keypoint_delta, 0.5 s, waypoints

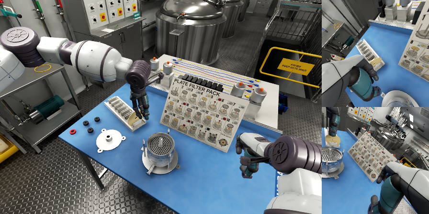R 296 522 286, 1 100 -1, 14 1 99, 26, tips 24 26 134, 25 90 136, 9 54 93. L -69 587 567, 24 90 -35, 54 -43 -73, 20, tips 22 -37 153, 30 -78 154, 6 -78 155. Base. Camera 773, 2 68 73, 100 -2 0

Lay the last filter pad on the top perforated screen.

R500500501500499495501500504t500500500i500500500m500500500 L468512545452541582434507588t500501500i500500500m500500500 B500500500
